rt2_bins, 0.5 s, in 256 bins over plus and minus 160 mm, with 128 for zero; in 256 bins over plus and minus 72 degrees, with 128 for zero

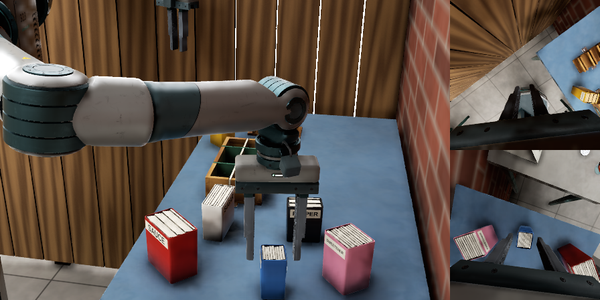R 592 -483 83, 0 0 -100, -100 10 0, 66. L 450 451 208, 0 0 -100, 72 -69 0, 26. Base. Camera 444 -1302 627, 8 91 -40, 100 -8 0

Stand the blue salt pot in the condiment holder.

0 128 128 122 128 128 128 124 128 128 128 128 128 128 203 128 128 128
